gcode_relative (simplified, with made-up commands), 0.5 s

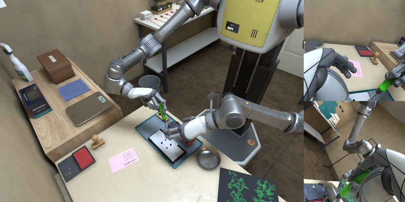R 594 -46 180, -8 59 -80, -63 59 50, 3, tips 21 58 125, 26 78 138, 6 78 139, -11 43 71. L 582 51 155, 0 -75 -66, -100 0 0, 84, tips 10 0 134, 25 -102 136, 7 -98 135, -11 -44 71. Base. Camera 919 392 777, -40 -59 -70, -77 63 -8

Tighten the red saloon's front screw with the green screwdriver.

T1 G91 G1 X-37.4 Y-64.1 Z-2.6 A-0.9 B0.8 C4.3 S0.0
T2 G91 G1 X-47.4 Y-12.5 Z-42.2 A30.8 B0.0 C0.3 S68.9
T2 M100 (thumb) -0.1 -4.2 0.2
T2 M100 (index) -0.1 4.1 0.3
T2 M100 (middle) 0.0 2.6 0.0
